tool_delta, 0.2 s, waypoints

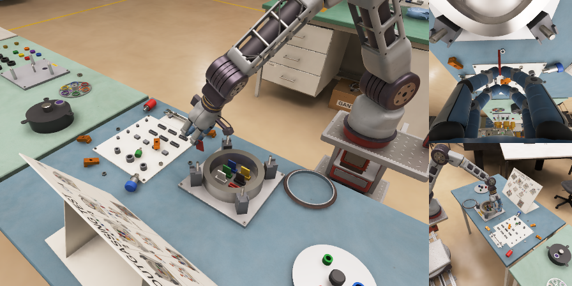R -50 548 684, -34 90 26, -60 0 -80, 0, tips 18 -8 146, 18 7 147, -18 6 145, -18 -6 145. Base. Camera 665, 2 64 77, 100 -2 0

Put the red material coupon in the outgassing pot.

R546508467500501500500t500510495i500487493m500489495r500511495
